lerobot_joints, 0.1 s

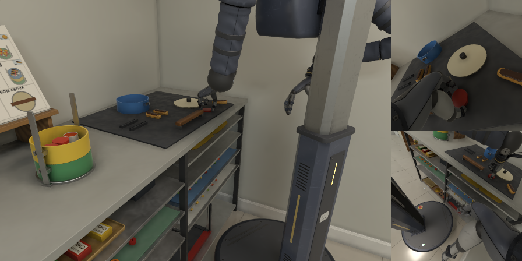R joints -52 30 1 130 49 -63 -34, 118 -201 879, -38 7 -92, 63 74 -21, 96, tips 15 -12 123, 21 106 124, 4 106 125, -13 107 122, -28 104 102. L joints 14 0 -46 77 -26 -79 90, 489 36 822, 6 -8 -99, -78 -62 0, 27, tips 15 -17 124, 15 -75 125, 7 -44 73, -10 -40 65, -21 -39 58. Torso joints 868. Base. Camera -576 800 1253, 77 -51 -39, -55 -84 0
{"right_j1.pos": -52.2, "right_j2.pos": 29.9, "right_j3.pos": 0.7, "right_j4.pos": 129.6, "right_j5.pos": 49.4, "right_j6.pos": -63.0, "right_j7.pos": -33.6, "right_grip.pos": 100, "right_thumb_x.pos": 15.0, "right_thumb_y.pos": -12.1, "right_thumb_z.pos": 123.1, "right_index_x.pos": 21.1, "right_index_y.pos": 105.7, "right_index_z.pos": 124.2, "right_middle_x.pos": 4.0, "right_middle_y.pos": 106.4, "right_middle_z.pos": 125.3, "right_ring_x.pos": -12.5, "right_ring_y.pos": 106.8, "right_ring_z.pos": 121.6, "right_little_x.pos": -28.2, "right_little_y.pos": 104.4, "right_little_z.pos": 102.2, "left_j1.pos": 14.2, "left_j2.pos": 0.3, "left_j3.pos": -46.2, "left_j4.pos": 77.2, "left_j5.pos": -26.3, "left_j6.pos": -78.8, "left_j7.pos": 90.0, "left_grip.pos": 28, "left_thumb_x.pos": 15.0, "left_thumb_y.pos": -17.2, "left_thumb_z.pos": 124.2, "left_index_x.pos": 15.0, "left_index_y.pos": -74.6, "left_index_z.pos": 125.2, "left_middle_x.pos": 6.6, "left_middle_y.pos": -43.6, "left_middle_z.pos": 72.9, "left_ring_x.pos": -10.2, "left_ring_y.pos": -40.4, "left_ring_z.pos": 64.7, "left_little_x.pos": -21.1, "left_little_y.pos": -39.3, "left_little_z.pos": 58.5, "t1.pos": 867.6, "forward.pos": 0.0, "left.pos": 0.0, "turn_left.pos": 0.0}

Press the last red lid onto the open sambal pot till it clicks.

{"right_j1.pos": -52.2, "right_j2.pos": 29.9, "right_j3.pos": 0.7, "right_j4.pos": 129.6, "right_j5.pos": 49.4, "right_j6.pos": -63.0, "right_j7.pos": -33.6, "right_grip.pos": 100, "right_thumb_x.pos": 14.9, "right_thumb_y.pos": -12.0, "right_thumb_z.pos": 123.1, "right_index_x.pos": 21.1, "right_index_y.pos": 105.6, "right_index_z.pos": 124.3, "right_middle_x.pos": 3.9, "right_middle_y.pos": 106.3, "right_middle_z.pos": 125.3, "right_ring_x.pos": -12.6, "right_ring_y.pos": 106.7, "right_ring_z.pos": 121.6, "right_little_x.pos": -28.2, "right_little_y.pos": 104.3, "right_little_z.pos": 102.2, "left_j1.pos": 14.2, "left_j2.pos": 0.4, "left_j3.pos": -46.1, "left_j4.pos": 77.8, "left_j5.pos": -26.3, "left_j6.pos": -79.3, "left_j7.pos": 89.7, "left_grip.pos": 12, "left_thumb_x.pos": 15.8, "left_thumb_y.pos": -27.7, "left_thumb_z.pos": 122.4, "left_index_x.pos": 15.8, "left_index_y.pos": -64.2, "left_index_z.pos": 123.4, "left_middle_x.pos": 6.6, "left_middle_y.pos": -43.5, "left_middle_z.pos": 69.9, "left_ring_x.pos": -10.2, "left_ring_y.pos": -40.4, "left_ring_z.pos": 61.7, "left_little_x.pos": -21.0, "left_little_y.pos": -39.2, "left_little_z.pos": 56.3, "t1.pos": 867.6, "forward.pos": 0.0, "left.pos": 0.1, "turn_left.pos": 0.0}
